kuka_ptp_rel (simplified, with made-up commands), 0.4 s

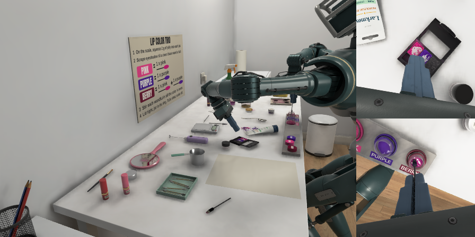R joints 101 33 -93 131 -79 90 33, 290 -94 99, -2 -6 -100, 91 -42 0, 2. L joints 100 70 -111 100 -60 98 -124, 334 333 56, -50 -27 -82, -47 88 0, 0. Torso joints 258. Base. Camera -275 1166 458, 73 -60 -32, -65 -76 -5

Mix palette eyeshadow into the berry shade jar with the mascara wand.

R: PTP_REL {A1 -0.08, A2 1.62, A3 -0.05, A4 0.06, A5 -0.18, A6 0.32, A7 -1.52}
R: GRIP(0.0)
